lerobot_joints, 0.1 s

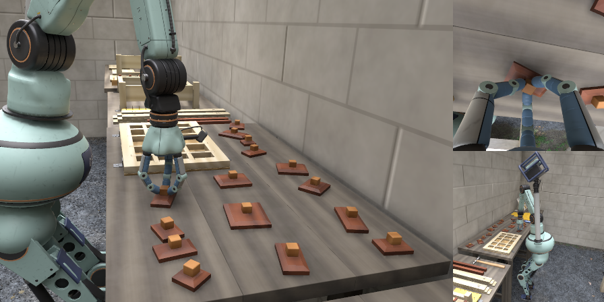R joints 46 29 128 19 18 46, 237 -278 30, 0 0 -100, -35 -94 0, 15, tips 0 -14 143, 15 6 144, -15 6 144. Torso joints 270. Base. Camera 129 -1072 388, 29 90 -32, 96 -29 4
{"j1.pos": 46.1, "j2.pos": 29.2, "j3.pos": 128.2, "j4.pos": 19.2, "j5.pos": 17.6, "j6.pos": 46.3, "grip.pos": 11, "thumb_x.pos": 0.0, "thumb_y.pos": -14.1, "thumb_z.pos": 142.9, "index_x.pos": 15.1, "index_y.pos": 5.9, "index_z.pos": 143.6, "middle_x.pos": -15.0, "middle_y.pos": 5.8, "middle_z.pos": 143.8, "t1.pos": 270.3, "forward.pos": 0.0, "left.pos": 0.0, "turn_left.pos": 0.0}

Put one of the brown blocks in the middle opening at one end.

{"j1.pos": 46.1, "j2.pos": 28.9, "j3.pos": 128.2, "j4.pos": 19.0, "j5.pos": 17.9, "j6.pos": 46.6, "grip.pos": 0, "thumb_x.pos": 0.0, "thumb_y.pos": -0.1, "thumb_z.pos": 134.9, "index_x.pos": -9.0, "index_y.pos": -5.5, "index_z.pos": 127.6, "middle_x.pos": 9.1, "middle_y.pos": -5.6, "middle_z.pos": 127.7, "t1.pos": 270.3, "forward.pos": -0.2, "left.pos": -0.2, "turn_left.pos": 0.0}
